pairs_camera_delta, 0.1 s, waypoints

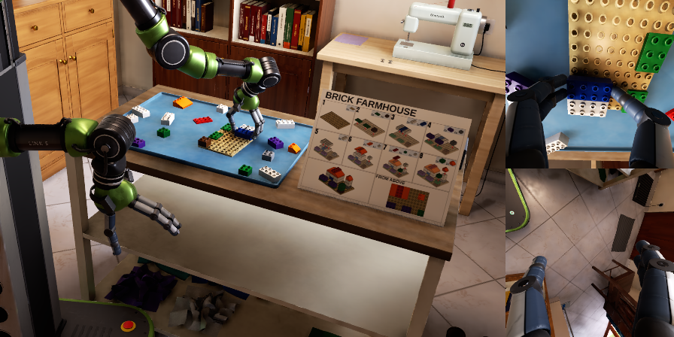R -228 146 1131, 45 80 39, 89 -36 -29, 126, tips 0 -75 146, 12 74 147, -12 74 147. L -28 -127 1824, -5 87 49, -88 -27 39, 62, tips 0 39 144, 12 -40 147, -12 -40 146. Base. Camera 817, 7 -87 -49

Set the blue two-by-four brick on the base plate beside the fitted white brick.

R: position x=-1 y=+0 z=+0 rotation rx=+0.0 ry=+0.0 rz=-0.1 index index_x=+0 index_y=+0 index_z=+0 middle middle_x=+0 middle_y=+0 middle_z=+0 | L: position x=-8 y=-28 z=-11 rotation rx=-0.5 ry=+0.4 rz=-0.5 grip=+8 thumb thumb_x=+0 thumb_y=+5 thumb_z=+1 index index_x=+0 index_y=-5 index_z=+0 middle middle_x=+0 middle_y=-5 middle_z=+0 | base forward=+0 left=+0 turn_left=+0.0
